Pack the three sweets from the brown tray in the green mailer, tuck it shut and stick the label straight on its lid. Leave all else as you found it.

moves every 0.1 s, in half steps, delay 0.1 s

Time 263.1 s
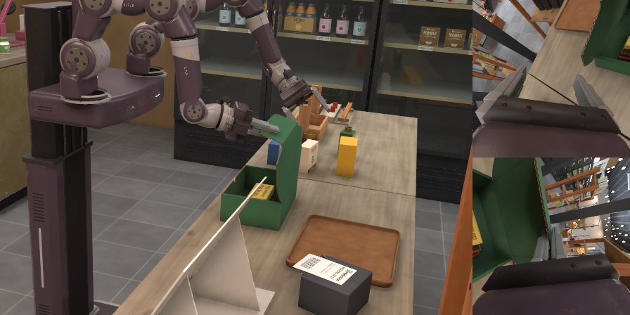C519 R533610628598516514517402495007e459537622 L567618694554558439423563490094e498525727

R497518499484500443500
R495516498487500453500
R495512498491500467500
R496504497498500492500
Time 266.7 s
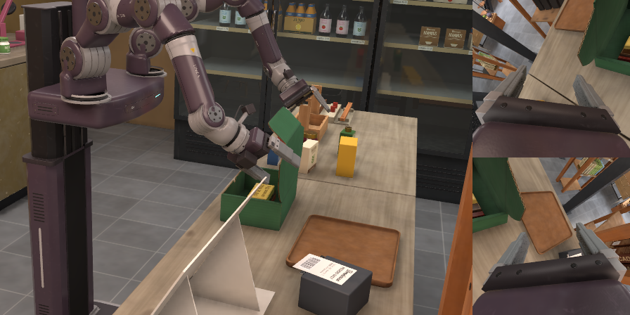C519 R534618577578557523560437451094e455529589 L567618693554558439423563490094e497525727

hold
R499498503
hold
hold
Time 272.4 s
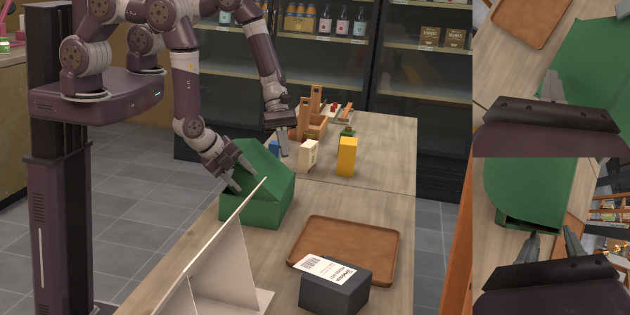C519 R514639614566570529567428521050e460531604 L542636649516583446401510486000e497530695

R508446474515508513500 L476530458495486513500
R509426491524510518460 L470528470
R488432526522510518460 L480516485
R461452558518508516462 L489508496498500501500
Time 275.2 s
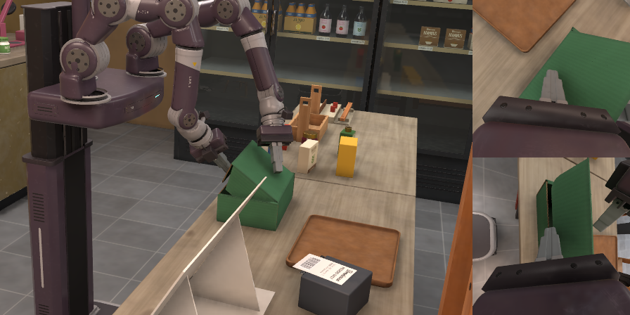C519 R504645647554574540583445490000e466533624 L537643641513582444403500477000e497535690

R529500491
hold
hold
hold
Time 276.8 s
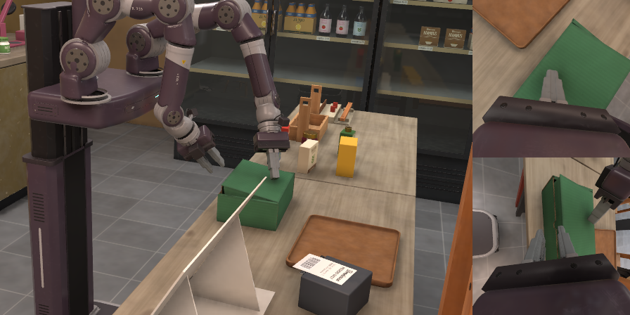C519 R491639641559573535580442487028e459528620 L535649642513582444403500477000e498540689

R502476391483528484500 L496516500
R521484386482530484500 L496514500
R537492385480530485500
R545498388479530483500
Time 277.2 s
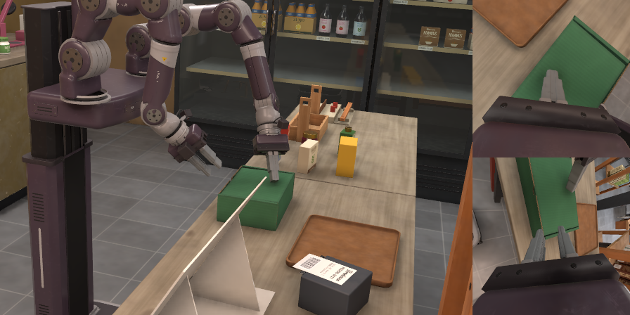C519 R495636618572569513570431480028e454527609 L535650642513582444403500477000e498541689

R550502390481530483500
R553504391481530483500
R556508394481530483500
R557510396479530483500
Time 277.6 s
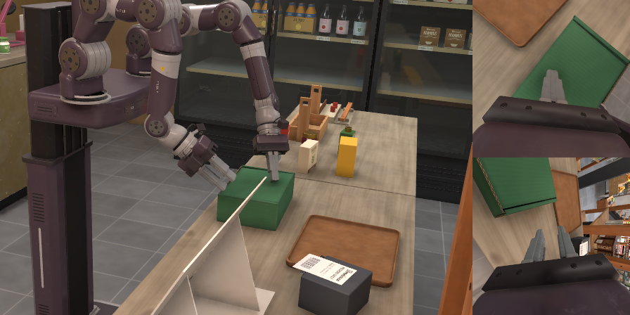C519 R508637592580558486554419476028e455534603 L535650642513582444403500477000e498541689

R558512398479530483500
R559512399481530483500
R559512399481532483500
R557514400482532484500
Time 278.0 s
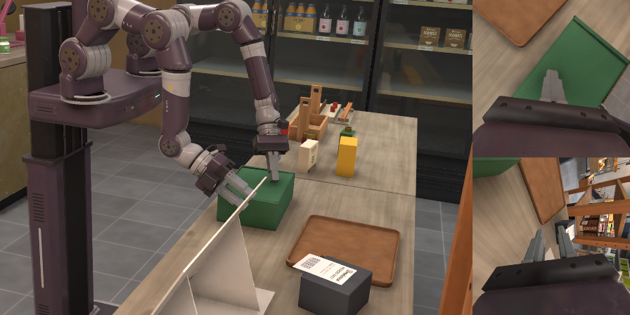C519 R519640574582546465541412477028e460545600 L535650642513582444403500477000e498540689

R559516404482530484500
R558518406482528484500
R556520407485524487500
R553522411488520488500
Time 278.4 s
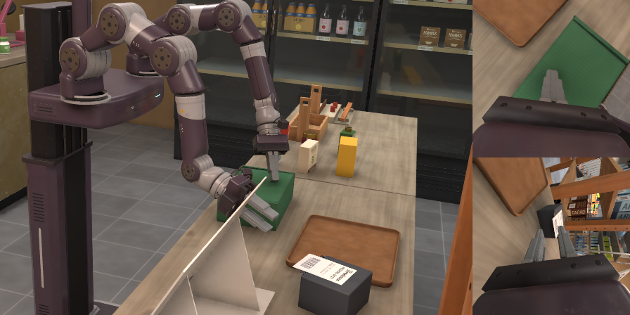C519 R532644553577533446527405482028e465561597 L535650642513582444403500477000e498540689

R546518425489516492500
R535514444493512494500
R519506469496506497500
hold
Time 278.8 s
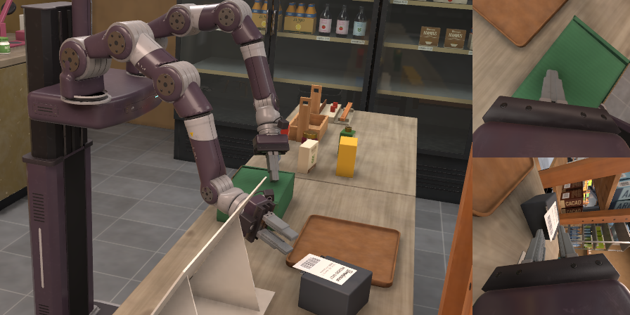C519 R540648541574526438521403485028e467572594 L535650642513582444403500477000e498540689

hold
hold
R509506487500502500500
R518512472500504500500
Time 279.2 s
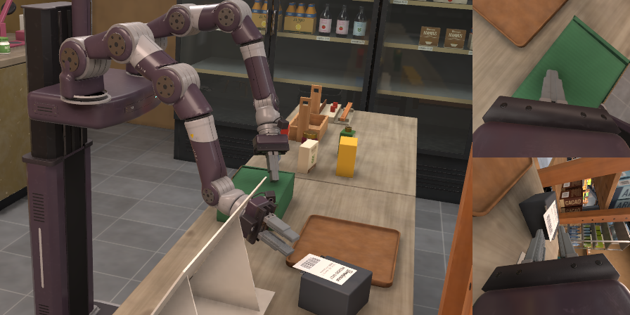C519 R540648540574526437521403485028e467574594 L535650642513582444403500477000e498541689

R521512470
R520508477
R519506480
R518506483
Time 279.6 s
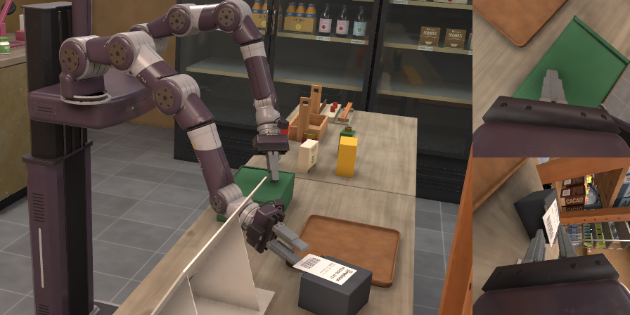C519 R545651534573526436521403485028e467580592 L535650642513582444403500477000e498540689

R511504490
R503500496
hold
hold
R499498503500500500472
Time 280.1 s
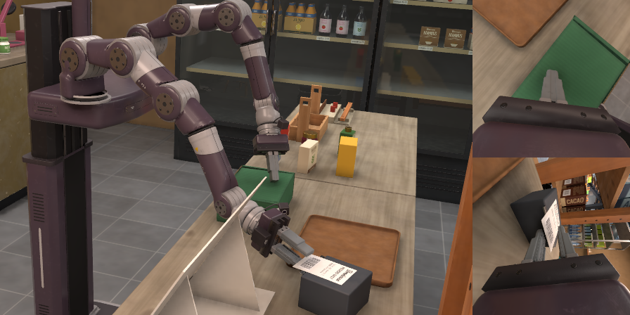C519 R547651533573526436521403484028e467582592 L535650642513582444403500477000e498540689

hold
hold
hold
R498502501
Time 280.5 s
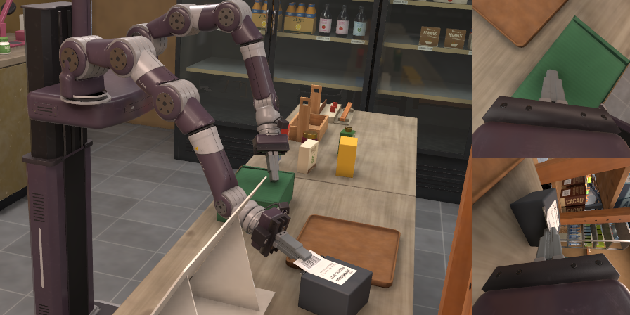C519 R547651533573525436521403485000e467582592 L535650642513582444403500477000e498541689

hold
hold
R496480502 L496486502
R495456503 L496464506500502500500
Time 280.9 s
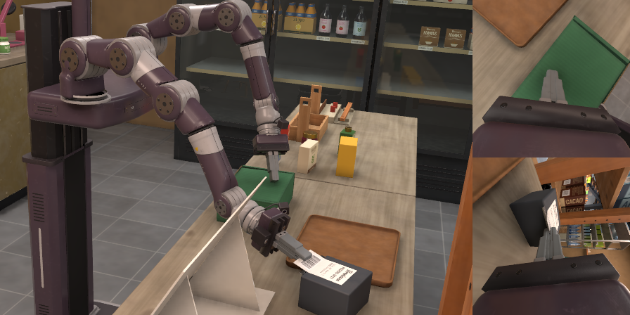C519 R547651533573525436521403485000e467581592 L534650642513582444403500477000e498540689

R492436506 L497442530495504498500
R488434512 L493438556493504499500
R487440533499498498500 L494450558493504499500
R486452555500496500500 L497468546494504501500
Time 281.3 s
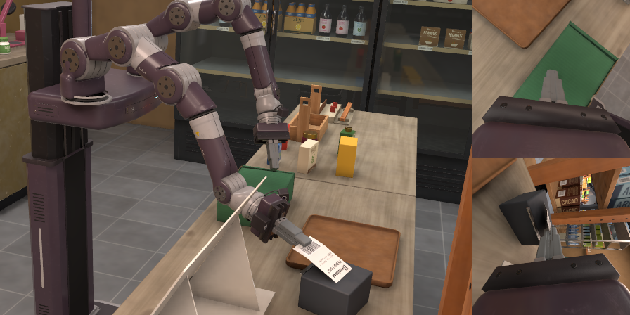C519 R545639534573526437521403485000e467567593 L534639649513580442402500479000e496530696

R481466582500492500500 L500486524
R477476601500490500500 L501496511
R473482612499490498500
R474482614499490498500 L496498502
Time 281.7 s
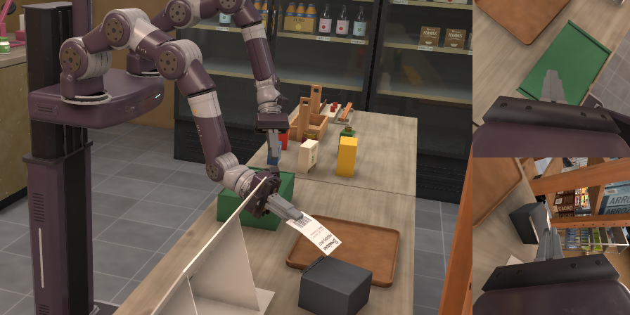C519 R540633555577526442522404486000e467555601 L534637653511579440402499481000e497529699

R475482616499490498500
R475484616497490499500
R472488615498490501500
R472490615500490500500 L498498501499500498500
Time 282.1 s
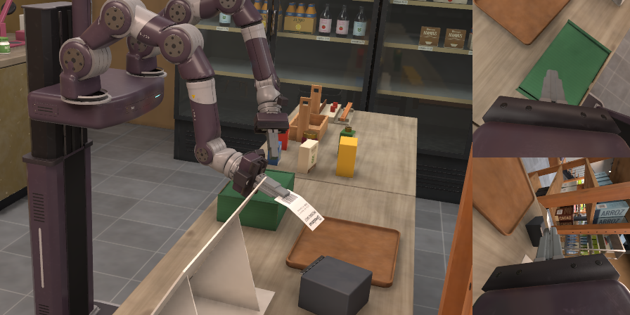C519 R534630579581526447523403488000e468549614 L534637653511579440402499481000e497529699

R472494615499490498500
R472498615499488498500
R472502615499488498500
R471506616500490500500
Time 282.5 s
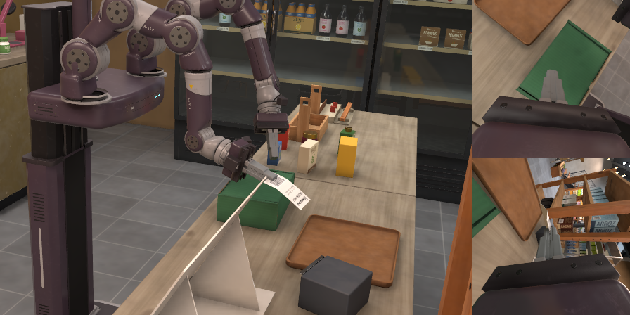C519 R528630603585526454524403490000e467547630 L534637653512579439402500481000e497529699

R471508616500490500500
R471508616499490498500
R471508616499490498500
R471510611500490500500
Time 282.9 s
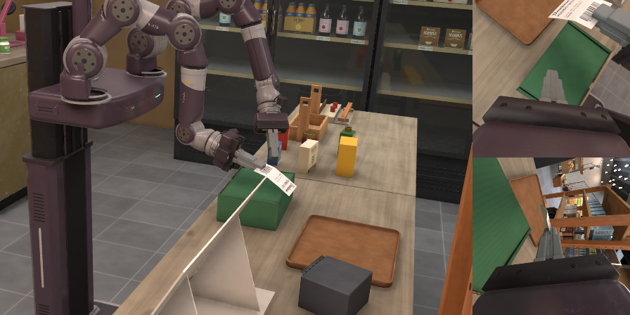C519 R522632627588526459524403491000e464549648 L534637653512579439402500481000e497529699

R475508596500490500500
R480504576500492500500
R489502543
R496500515
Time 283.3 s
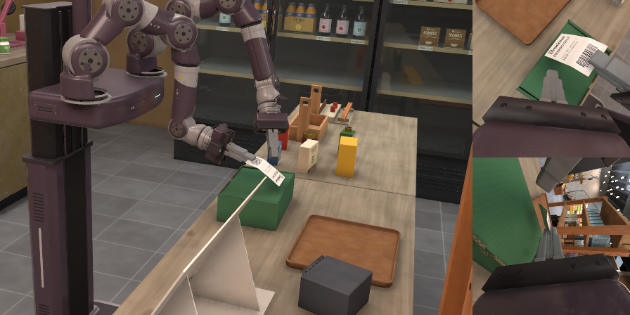C519 R518633642589526463525403493000e460550660 L534637653512579439402500481000e497529699

hold
R497498499
hold
hold
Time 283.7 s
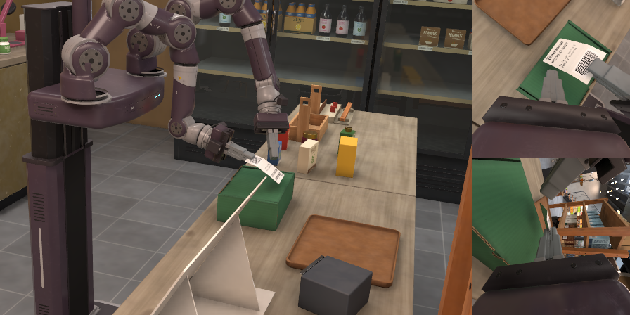C519 R518634643590526464525403493000e460550661 L534637653512579439402500481000e497529699

hold
R496498500
hold
hold
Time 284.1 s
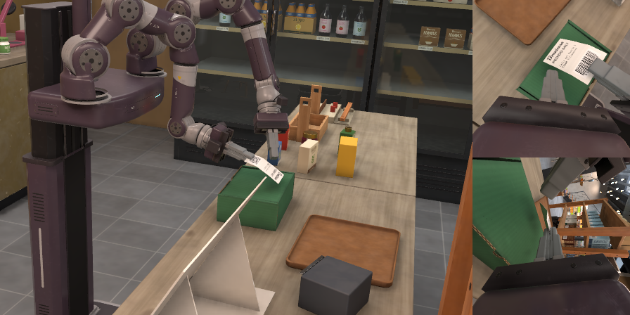C519 R518634643590526464525403493000e459550661 L534637653512579439402500481000e497529699

hold
R496512502499498498500
R494526505 L498500496
R492532506 L500510476503498501500
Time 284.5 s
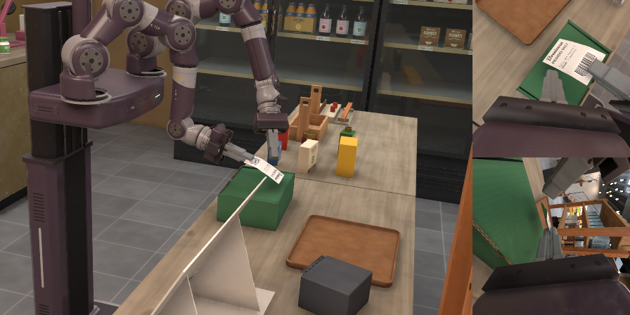C519 R517636643590525464524403493000e460553661 L534637653512579439402500481000e497529699

R490530507 L501520455507496501500
R486530504 L497530442507496501500
R486530502 L493534439506496499500
R486528502 L486536451504496500500
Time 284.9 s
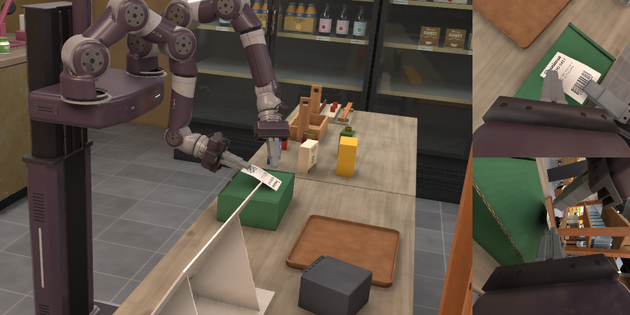C519 R515643644590525464524403493000e460560663 L534643642512582443402500478000e496534690

R486526504 L482536471
R490516502 L486534489
R496506502501498502516 L494528496
R498498501
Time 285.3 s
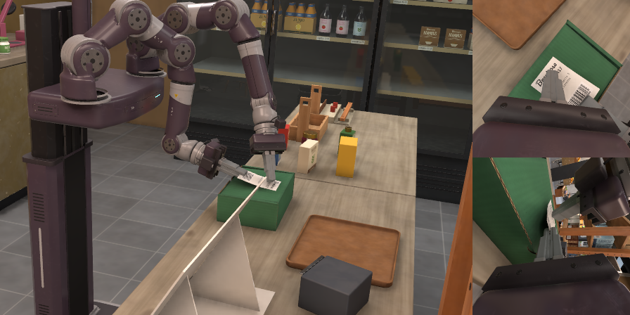C519 R514647645590526465525403493014e459564664 L532650639513582444403500477000e496540686

R498496501502500499500 L497508499
hold
R496496500500500500500
R477490507
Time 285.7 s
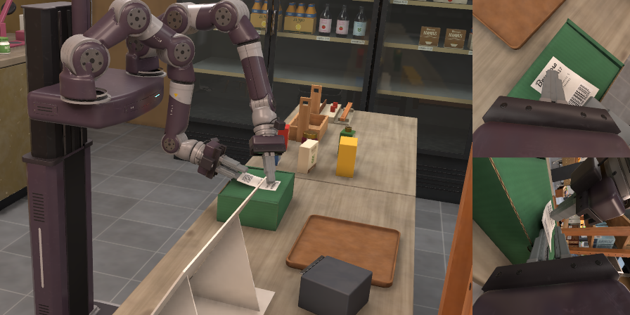C519 R513646645590525465525403493016e459563664 L532650639513582444403500477000e496540686

R456484510
R446480493
R445476464 L496504500
R453476429 L486494502
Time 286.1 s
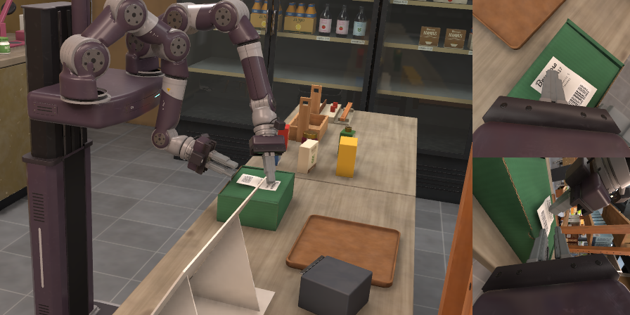C519 R503643643590526465525403493016e455559666 L532650639513582444403500477000e496540686

R463476403 L471484505
R470474390 L460486508
R472472389499500498534 L454496511
R475472390 L465510510
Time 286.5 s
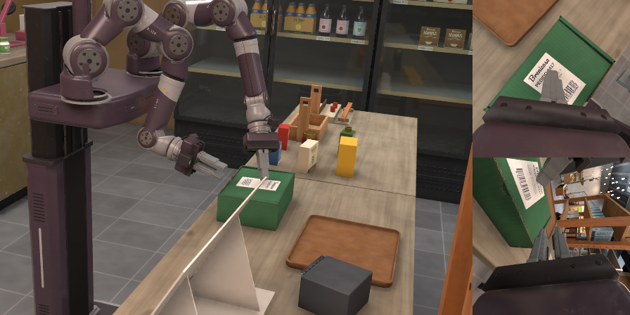C519 R498638622590526465525403493016e460556647 L525649640513582444403500477000e494536686

R478474393 L480518505
R482476405 L492514502
R487480426 L494504501
R492488460 L482494504
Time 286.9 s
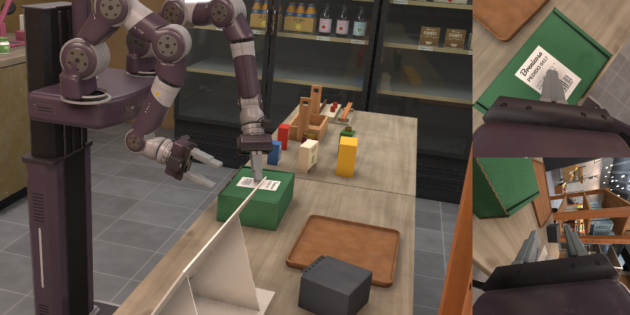C519 R494633602590526465525403493050e459552618 L523650641514582444403500477000e493537686

R496494486 L470484507
L463484511
R498498501500502500500 L456498514
R498500501 L465512510
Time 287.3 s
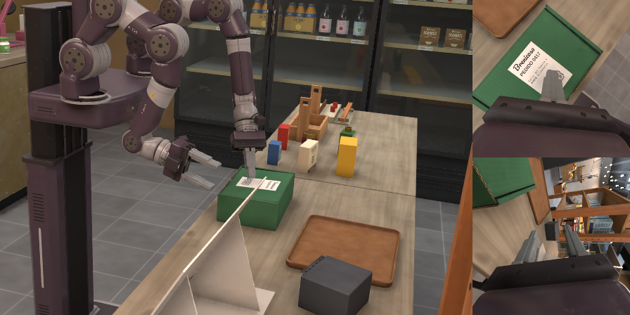C519 R494633600590525465525403493050e459552616 L516649643513582445403500477000e490534686

L480518505
L493514503
hold
hold
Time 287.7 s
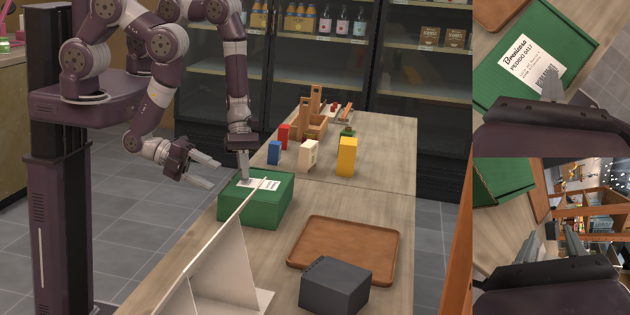C519 R494633600590525465525403493050e459552616 L514651643514582444403500477000e490536685

hold
hold
R502498504
hold
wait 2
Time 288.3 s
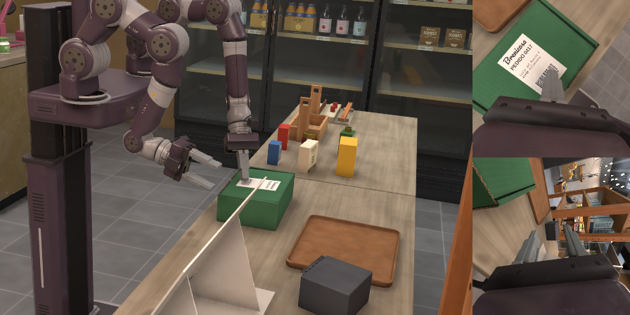C519 R494633600590525465525403493050e459552617 L514651643514582444403500477000e490536685

L497480504
L495452509501500502540
L492430530500500500540
L488428559500500500540
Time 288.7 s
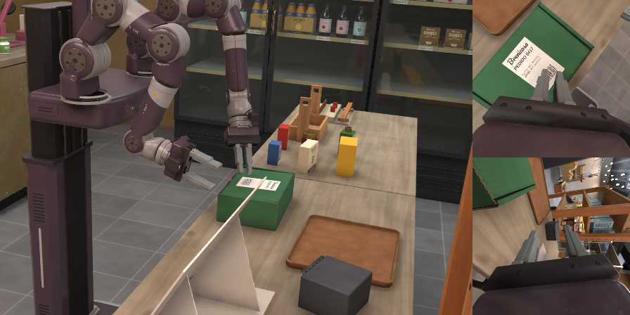C519 R494633600590525465525403493050e459552617 L513643646513582444403500477040e488528689

L485432576500500500520
L484436583
L484438583
L485440580
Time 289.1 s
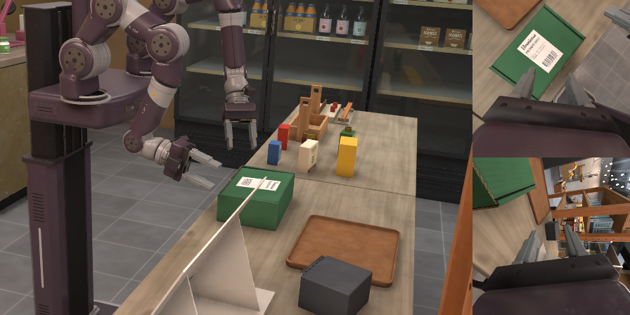C519 R494633601590525465525403493050e459552616 L510627664514582444403500477060e483514702

L485450567
L489462552
L494478529
hold
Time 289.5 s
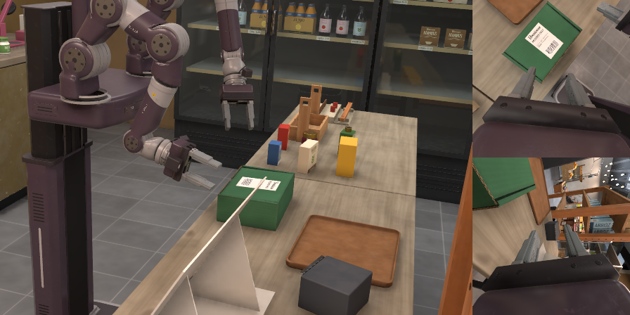C519 R494633601590525465525403493050e459552616 L508620673514582444403500477060e479507711

hold
hold
hold
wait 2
L499498503
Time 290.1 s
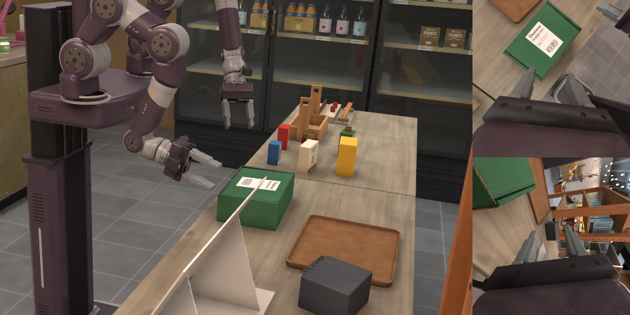C519 R494633601590525465525403493050e459552617 L508620673513582444403500477060e479507711

hold
hold
hold
hold
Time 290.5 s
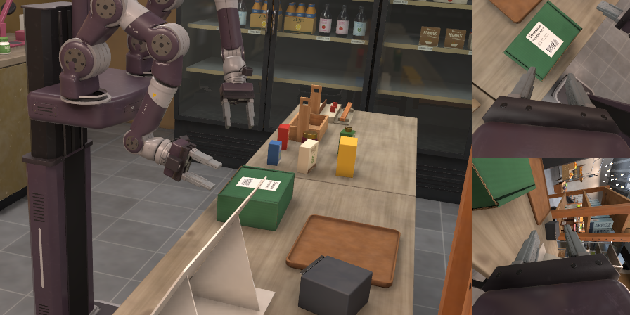C519 R494633601590525465525403493050e459552617 L508620673513582444403500477060e479507711

hold
hold
hold
hold
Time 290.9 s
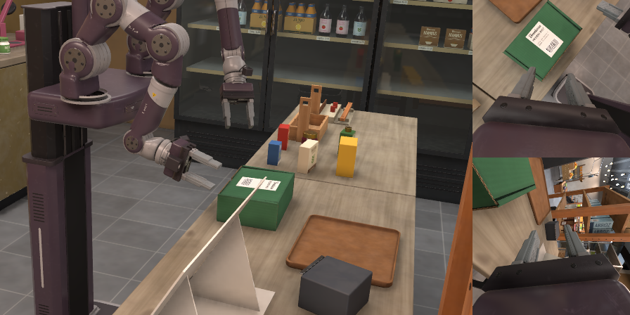C519 R494633601590525465525403493050e459552617 L508620673513582444403500477060e479507711

hold
hold
hold
hold
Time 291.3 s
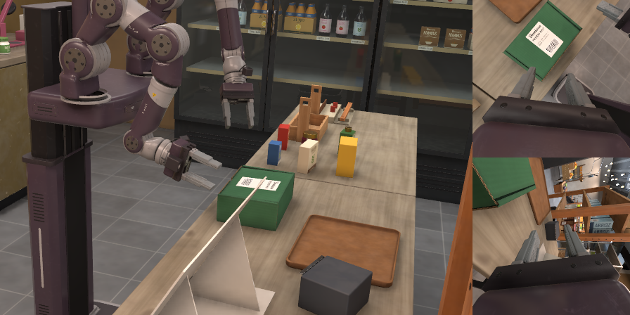C519 R494633601590525465525403493050e459552617 L508620673513582444403500477060e479507711

done
